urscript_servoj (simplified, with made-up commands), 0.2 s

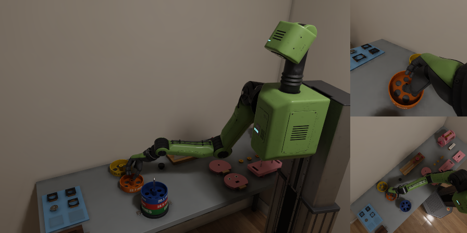R joints 10 21 90 -59 70, 578 -331 66, 38 25 -89, 55 -83 0, 29, tips 15 25 124, 24 69 125, 6 69 125, -10 41 65. Torso joints 760. Base. Camera 577 782 904, -17 -89 -43, -98 17 2
servoj([0.1658, 0.3595, 1.5682, -1.0349, 1.2154])
rq_move(178)
set_thumb([0.015, 0.025, 0.124])
set_index([0.024, 0.069, 0.125])
set_middle([0.006, 0.069, 0.125])
set_ring([-0.010, 0.041, 0.065])
set_torso([0.760])
set_base([0.000, 0.000, 0.0000])

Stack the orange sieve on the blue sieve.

servoj([0.1657, 0.3605, 1.5663, -1.0316, 1.2149])
rq_move(177)
set_thumb([0.015, 0.024, 0.124])
set_base([0.000, 0.000, 0.0006])
